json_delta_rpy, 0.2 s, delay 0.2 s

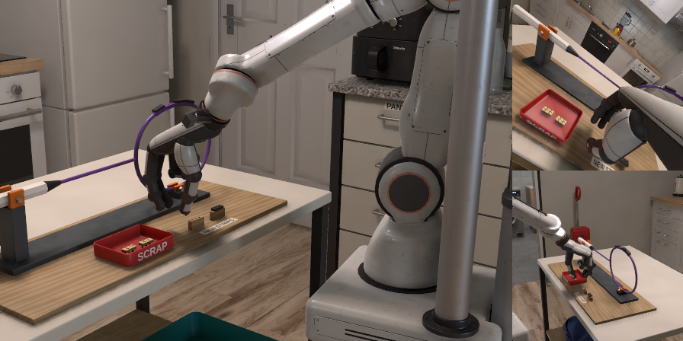R 513 72 84, 1 1 -100, 99 -16 1, 32, tips 21 40 176, 34 93 178, 9 93 178, -14 57 94, -30 55 84. Base. Camera -267 1285 585, 42 -86 -29, -90 -44 1

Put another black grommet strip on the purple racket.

{"arm": {"position": {"x": -8.8, "y": -42.7, "z": -2.1}, "grip": 0.24}}
